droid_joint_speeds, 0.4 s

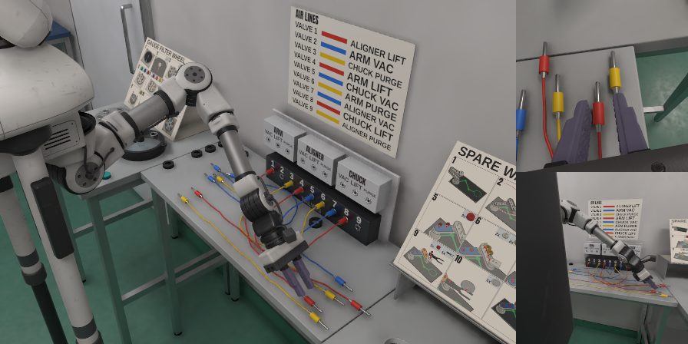R joints -5 108 119 119 133 19 -58, 533 -452 55, 1 -70 -71, -100 -2 0, 23. Torso joints 687. Camera -101 -963 917, 57 60 -55, 72 -69 -1

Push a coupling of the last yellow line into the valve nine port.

[0.09, 0.07, 0.09, -0.02, -0.01, -0.16, 0.05, 0.79, 0.000]
